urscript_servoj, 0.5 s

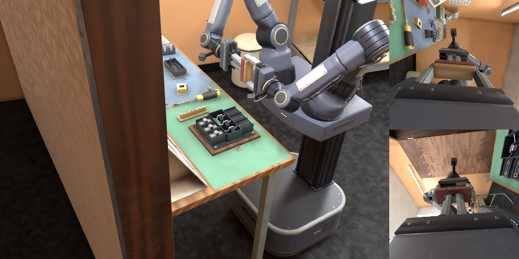R joints 0 22 -4 127 77 76 -59, 350 -11 1087, 0 100 1, 0 1 -100, 11. L joints 27 23 27 126 71 66 -53, 351 16 1089, 0 -100 -1, 0 -1 100, 89. Torso joints 499. Base. Camera 1171 1066 1915, -38 -66 -64, -87 50 0
servoj([0.0028, 0.3909, -0.0692, 2.2122, 1.3517, 1.3332, -1.0223]) # right
rq_move(229) # right
servoj([0.4722, 0.4055, 0.4637, 2.2068, 1.2321, 1.1471, -0.9328]) # left
rq_move(48) # left
set_torso([0.499])
set_base([0.000, 0.000, 0.0000])

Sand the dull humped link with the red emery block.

servoj([-0.0175, 0.3313, -0.0563, 2.2039, 1.3516, 1.3208, -0.9462]) # right
rq_move(255) # right
servoj([0.4678, 0.4109, 0.4691, 2.2070, 1.2415, 1.1450, -0.9379]) # left
rq_move(71) # left
set_base([0.000, 0.000, -0.0002])
